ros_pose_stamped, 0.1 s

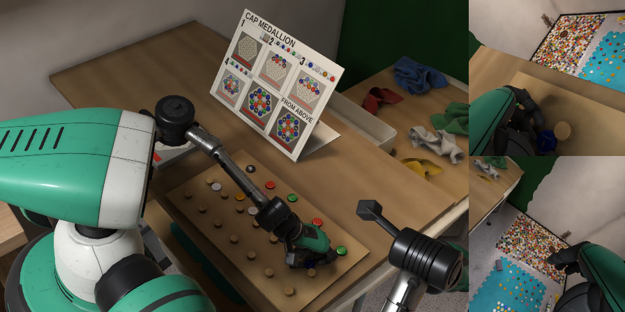R 409 -422 1225, 0 0 -100, 100 0 0, 96, tips 15 -12 123, 21 106 124, 4 106 125, -13 107 122, -28 104 102. L 479 -126 865, -3 1 -100, -90 43 3, 20, tips 17 -23 106, 17 -71 107, 6 -44 74, -10 -40 66, -22 -39 59. Base. Camera -70 -586 1914, 41 58 -70, 82 -57 0
right_pose: {position: {x: 0.4090, y: -0.4219, z: 1.2250}, orientation: {x: 0.707, y: 0.707, z: 0.001, w: 0.000}}
right_gripper: {position: 0.0960}
right_thumb: {thumb_x: 0.0149, thumb_y: -0.0120, thumb_z: 0.1231}
right_index: {index_x: 0.0211, index_y: 0.1056, index_z: 0.1242}
right_middle: {middle_x: 0.0039, middle_y: 0.1063, middle_z: 0.1253}
right_ring: {ring_x: -0.0125, ring_y: 0.1067, ring_z: 0.1216}
right_little: {little_x: -0.0282, little_y: 0.1044, little_z: 0.1022}
left_pose: {position: {x: 0.4793, y: -0.1262, z: 0.8655}, orientation: {x: 0.533, y: -0.846, z: -0.011, w: 0.008}}
left_gripper: {position: 0.0197}
left_thumb: {thumb_x: 0.0168, thumb_y: -0.0228, thumb_z: 0.1065}
left_index: {index_x: 0.0173, index_y: -0.0714, index_z: 0.1074}
left_middle: {middle_x: 0.0062, middle_y: -0.0435, middle_z: 0.0740}
left_ring: {ring_x: -0.0096, ring_y: -0.0401, ring_z: 0.0661}
left_little: {little_x: -0.0217, little_y: -0.0390, little_z: 0.0591}
base: {forward: 0.0000, left: 0.0000, turn_left: 0.000}

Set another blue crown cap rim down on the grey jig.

right_pose: {position: {x: 0.4090, y: -0.4218, z: 1.2251}, orientation: {x: 0.707, y: 0.707, z: 0.002, w: 0.000}}
left_pose: {position: {x: 0.4791, y: -0.1260, z: 0.8647}, orientation: {x: 0.533, y: -0.846, z: -0.012, w: 0.009}}
left_gripper: {position: 0.0149}
left_thumb: {thumb_x: 0.0174, thumb_y: -0.0254, thumb_z: 0.1064}
left_index: {index_x: 0.0172, index_y: -0.0665, index_z: 0.1079}
left_middle: {middle_x: 0.0063, middle_y: -0.0435, middle_z: 0.0741}
left_ring: {ring_x: -0.0096, ring_y: -0.0400, ring_z: 0.0655}
left_little: {little_x: -0.0208, little_y: -0.0387, little_z: 0.0593}
base: {forward: 0.0001, left: 0.0001, turn_left: 0.000}
